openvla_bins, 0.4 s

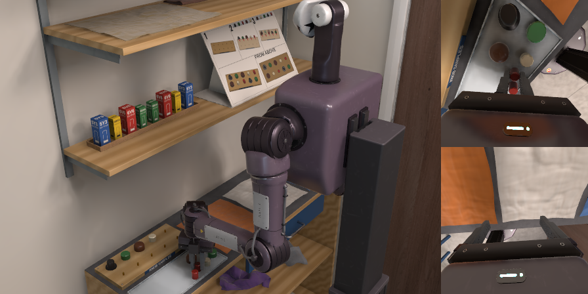R 189 157 1995, 1 89 45, 64 -35 68, 110. L -75 386 1716, 1 89 45, 98 9 -19, 21. Base. Camera 1966, -1 -89 -45

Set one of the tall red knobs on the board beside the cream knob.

128 128 128 128 128 128 255 128 120 125 128 128 128 1 128 128 128
